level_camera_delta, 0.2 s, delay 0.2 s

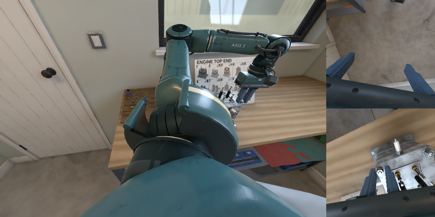R 350 280 394, 0 100 1, -100 0 0, 20. L -459 231 -36, 0 100 0, -22 0 -98, 110. Base. Head -77 40. Camera 455, 0 64 77, 100 0 0

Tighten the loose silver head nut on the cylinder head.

R500500500500489500490 L500500500 B500500500 E501500
